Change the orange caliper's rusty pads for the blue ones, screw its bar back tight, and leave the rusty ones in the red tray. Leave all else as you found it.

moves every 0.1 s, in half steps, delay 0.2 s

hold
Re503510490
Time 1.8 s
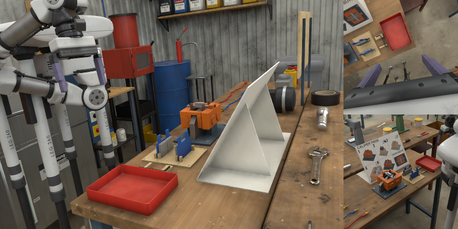C516 R438529437513598484436496423110e353514464

Re508522479
hold
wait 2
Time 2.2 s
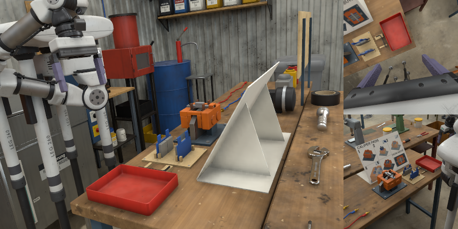C516 R438529437513598484436496423110e354516461

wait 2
B500501500
B498506500
B496513500
B494520500
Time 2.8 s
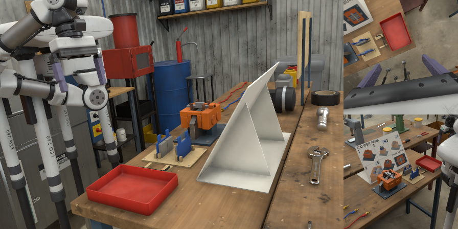C516 R438529437513598484436496423110e354516462

B493527500
B491532500
B490537499
B489540499
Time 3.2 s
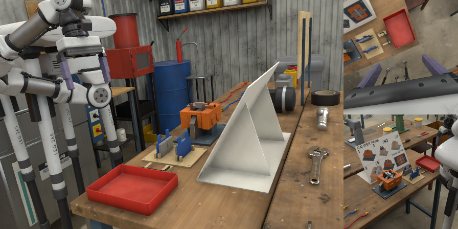C516 R441529447513598484436496423110e357516472

B489542499
B488542500
B489541500
B489539500
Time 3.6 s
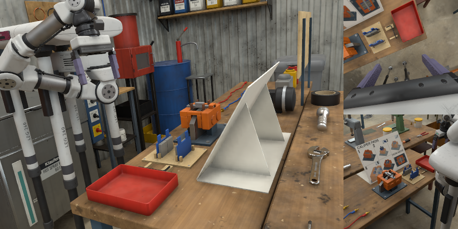C516 R445529465513598484436496423110e361516489

B490535500
B491530500
B493524500
B495518499
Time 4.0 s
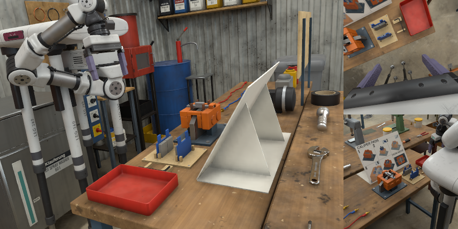C516 R449529481513598484436496423110e364516504

B497511499
hold
hold
hold
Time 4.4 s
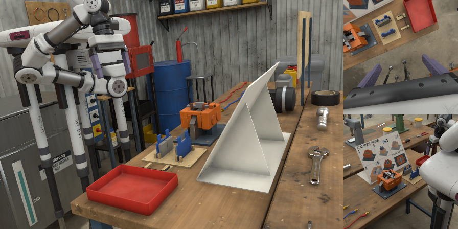C516 R450529485513598484436496423110e365516510

hold
hold
R521508512504518498460
R544516525508536497460
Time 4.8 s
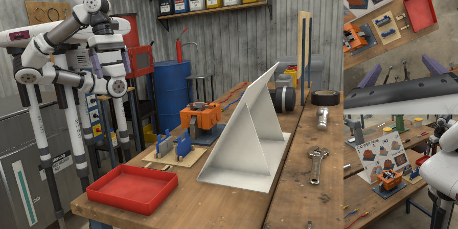C516 R450529485513598484436496423110e365516510

R569524539510546497460e544476469
R585530548510546499500e564488445
R593534551512544499500e581496432
R594534553512546499500e587490438
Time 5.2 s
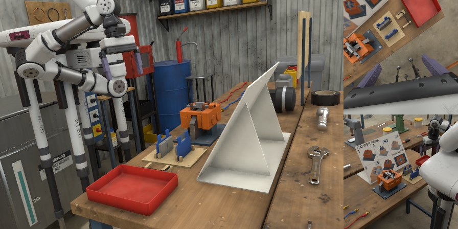C516 R465534493509599487415501448110e374511504

R594534555512546499500e597498437
R594534555510546499460e607504440
R594534553510546501460e612506446
R594532553510546501460e611494462
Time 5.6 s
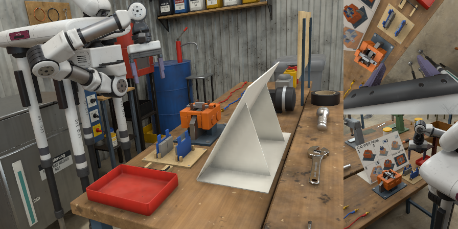C516 R481540503506599492403504474072e394510492

R594532553510546501461e603474484
R592532553508548503500e605480488
R592534553508548503500e613498486
R589538551508546503500e614522480
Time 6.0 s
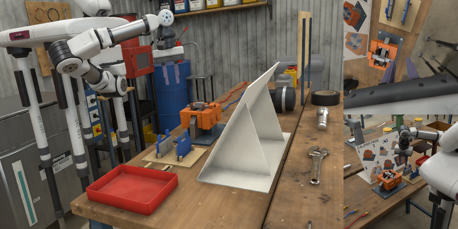C516 R501547514502600496400502508018e416507486

R563548537506546502500e579522488
R537552521504544500500
R514536507502528498500
R504514500500512498500
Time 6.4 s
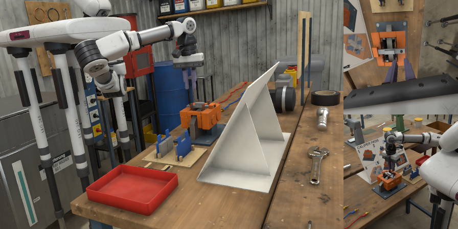C516 R514557522499600500408499539018e434510484

hold
hold
hold
hold
R490516493500516500500
